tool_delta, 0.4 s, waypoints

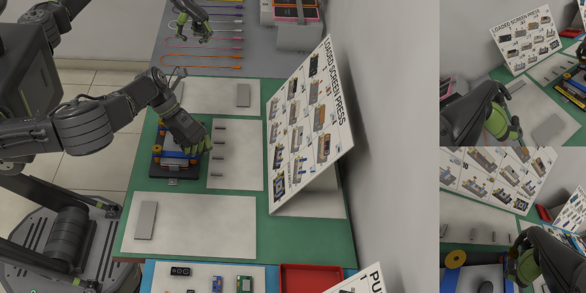R -63 878 813, 1 100 0, 84 0 -54, 10, tips 18 29 107, 18 63 108, 6 44 64, -10 42 57, -22 41 52. L -76 780 1170, -8 94 -32, -97 0 25, 22, tips 16 -21 107, 17 -73 108, 6 -44 74, -10 -40 66, -21 -39 59. Base. Camera 934, 1 73 69, 100 -1 0

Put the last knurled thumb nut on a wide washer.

R498496504501500499490t500503499i501495498m500500500r500500500l501500501 L500499500500500500499t500500500i500500500m499500500r500500500l500500500 B500500500
